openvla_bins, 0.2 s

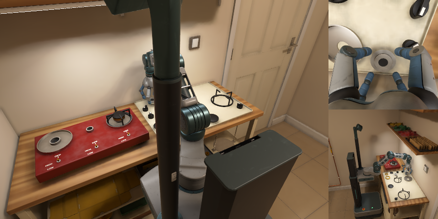R -80 -78 1280, 2 82 57, -97 -11 20, 88, tips 0 -54 157, 53 0 157, 0 53 158, -53 0 157. Base. Camera 711, -3 -82 -57

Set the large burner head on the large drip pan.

128 135 133 128 128 128 109 128 133 127 120 128 127 128 120 127 136 128 127 128 128 128
